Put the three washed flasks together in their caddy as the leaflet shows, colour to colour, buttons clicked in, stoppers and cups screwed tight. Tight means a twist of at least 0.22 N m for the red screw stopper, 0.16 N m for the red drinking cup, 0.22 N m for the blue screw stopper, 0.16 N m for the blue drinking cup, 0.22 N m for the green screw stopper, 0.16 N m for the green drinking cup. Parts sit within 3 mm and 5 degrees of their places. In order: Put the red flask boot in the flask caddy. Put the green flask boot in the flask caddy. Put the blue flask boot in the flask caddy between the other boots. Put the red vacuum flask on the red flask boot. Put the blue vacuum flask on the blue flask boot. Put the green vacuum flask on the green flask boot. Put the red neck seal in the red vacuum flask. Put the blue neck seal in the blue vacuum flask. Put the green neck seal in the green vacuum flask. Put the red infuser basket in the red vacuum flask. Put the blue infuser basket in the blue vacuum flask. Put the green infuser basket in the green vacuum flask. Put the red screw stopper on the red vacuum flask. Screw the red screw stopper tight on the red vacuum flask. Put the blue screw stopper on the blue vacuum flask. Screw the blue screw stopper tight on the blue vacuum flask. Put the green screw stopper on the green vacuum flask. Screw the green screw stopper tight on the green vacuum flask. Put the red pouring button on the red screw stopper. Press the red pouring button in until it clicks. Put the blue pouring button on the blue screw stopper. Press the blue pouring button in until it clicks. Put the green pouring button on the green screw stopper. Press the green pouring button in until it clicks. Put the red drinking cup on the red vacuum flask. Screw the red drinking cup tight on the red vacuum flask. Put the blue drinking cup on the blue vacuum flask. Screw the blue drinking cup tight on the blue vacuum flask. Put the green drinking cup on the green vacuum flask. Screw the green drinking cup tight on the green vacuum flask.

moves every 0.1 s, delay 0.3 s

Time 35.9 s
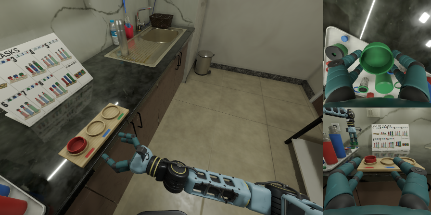C547 R461607302408500540540500592069t519458631i519543632m481542631r481457632e586612262 L333605301499600499600501508061t519538631i519460631m481461631r481538631e374552236

L571501538
L571501538
L572500537
L573500536
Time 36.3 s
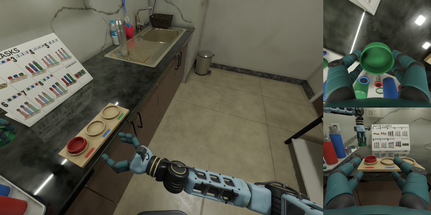C547 R461607302408500540540500592069t519458631i519543632m481542631r481457632e586612262 L361606318499600500600501508061t519538631i519460631m481461631r481538631e374553242

L573501535
L573502535e516502544
L573502534e521501547
L573501534e525499547
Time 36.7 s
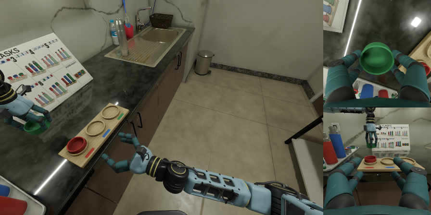C547 R461607301409500540540500591069t519458631i519543632m481542631r481457632e586612262 L387606331499600500600501508061t519538631i519460631m481461631r481538631e377554255

L573502533
L572504532
L568506530501499499500
L561508526
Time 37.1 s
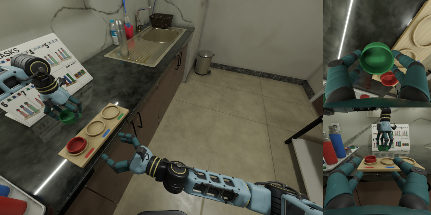C547 R461607301409500540540500591069t519458631i519543632m481542631r481457632e586612262 L413607344499600499600501508061t519538631i519460631m481461631r481538631e386554272

L545510519
L530511512
L515507505
L506503501
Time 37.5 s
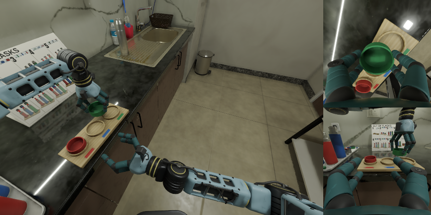C547 R461607301409500540540500591069t519458631i519543632m481542631r481457632e586612261 L433609353500600499600500509061t519538631i519460631m481461631r481538631e399556286

hold
hold
hold
hold
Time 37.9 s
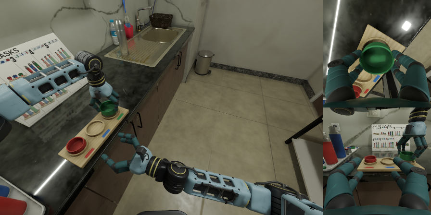C547 R461607301408500540540500592069t519458631i519543632m481542631r481457632e586612262 L438612356500600500600500509061t519538631i519460631m481461631r481538631e401557288

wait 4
L499503500
L499507501
L499512500
L500514500
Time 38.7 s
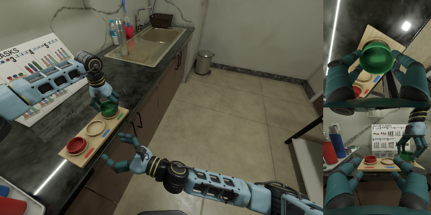C547 R461607301408500540540500592069t519458631i519543632m481542631r481457632e586612262 L438612356500600500600500509061t519538631i519460631m481461631r481538631e401557288

L500512499
L501508499
hold
hold
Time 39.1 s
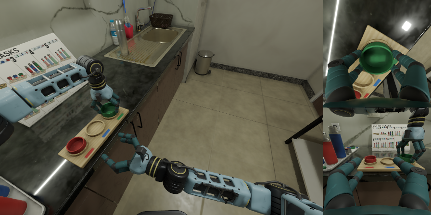C547 R461607301408500540540500592069t519458631i519543632m481542631r481457632e586612262 L438617356500600500600500509061t519538631i519460631m481461631r481538631e402558288

hold
Lt500492500i501514499m501513499r501487499
Lt500497500i500505500m500504500r500496500
L500500499t500501500i500499500m500499500r500501500
Lt500503500i500497500m500497500r500503500
Lt500505500i500495500m500495500r500505500
Lt500510500i500490500m500490500r500510500
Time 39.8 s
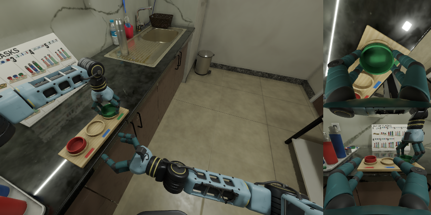C547 R461607301408500540540500592069t519458631i519543632m481542631r481457632e586612262 L437618356500600500600500509065t519540631i519459631m481459631r481540631e402559288

Li500493500m500492500
Lt500505500i500496500m500495500r500506500
Lm500499500
hold
L501497499
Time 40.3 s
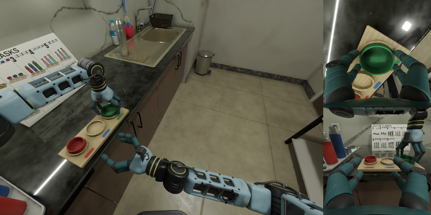C547 R461607301408500540540500592069t519458631i519543632m481542631r481457632e586612262 L437618356500600500600500509081t519549631i519451631m481451631r481549631e402559288

L501491499
L501482499
L501470499
L500461499
L501460499
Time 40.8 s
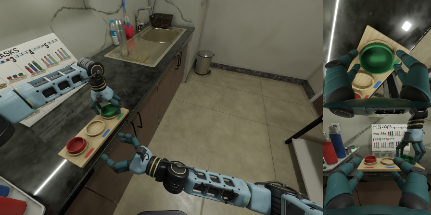C547 R461607301408500540540500592069t519458631i519543632m481542631r481457632e586612261 L438615356500600500600500509081t519549631i519451631m481451631r481549631e401558288

L501465499
L501478499
L500491499
L500506499
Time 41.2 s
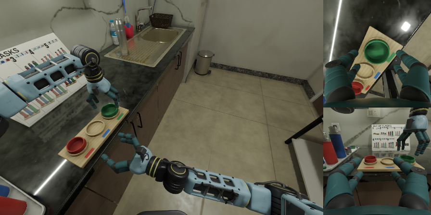C547 R461607301408500540540500592069t519458631i519543632m481542631r481457632e586612262 L438602356500600501600500509081t519549631i519451631m481451631r481549631e401553288

L501517499
L501522499
L501520499
L500513498
